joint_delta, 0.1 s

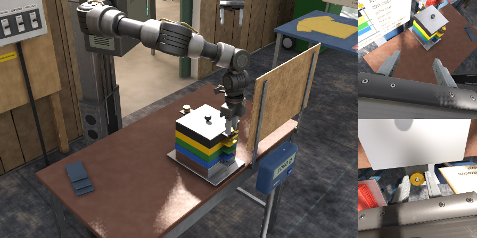R joints 94 20 -120 68 -64 14 -23, 624 -249 226, 0 0 -100, 29 96 0, 33. L joints 108 62 -95 122 -49 19 89, 487 210 479, 20 -67 -71, -96 -28 0, 71. Torso joints 906. Base. Camera 852 -1424 1049, -29 78 -55, 93 36 1

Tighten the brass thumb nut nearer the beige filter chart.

R499499499498500501499491 B500500500
